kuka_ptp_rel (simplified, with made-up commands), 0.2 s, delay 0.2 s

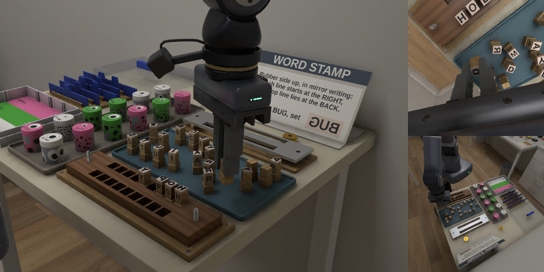R joints 51 36 98 0 46 -8, 317 -320 67, 0 1 -100, 68 73 0, 12. Torso joints 500. Base. Camera -165 -457 333, 86 30 -41, 34 -94 1

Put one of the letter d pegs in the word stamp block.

PTP_REL {A1 -3.78, A2 -3.58, A3 5.50, A4 0.01, A5 -1.85, A6 22.79}
GRIP(9.4)
